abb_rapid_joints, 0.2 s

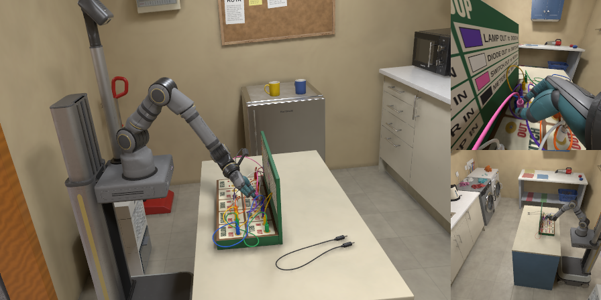R joints 28 36 10 114 62 -43 18, 521 -254 88, 67 -18 -72, -19 -98 8, 3, tips 12 28 104, 13 48 105, 6 37 53. Torso joints 544. Base. Camera 453 -1464 756, -2 93 -37, 100 -2 -9
MoveAbsJ [27.9,36.2,10.5,114.1,62.4,-43.4,18.5], vmax, fine, tool0;
g_MoveTo 2.7;
Set_thumb [12.4,27.6,104.4];
Set_index [13.3,48.3,105.2];
Set_middle [5.9,37.3,53.3];
Set_torso [544.3];
Set_base [0.0,0.0,0.0];

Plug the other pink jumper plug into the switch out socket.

MoveAbsJ [26.6,36.9,10.9,111.7,65.3,-43.8,16.0], vmax, fine, tool0;
g_MoveTo 0.0;
Set_thumb [12.9,35.3,102.2];
Set_index [14.3,40.1,102.3];
Set_middle [5.8,37.3,53.4];
Set_base [0.0,-0.1,0.0];
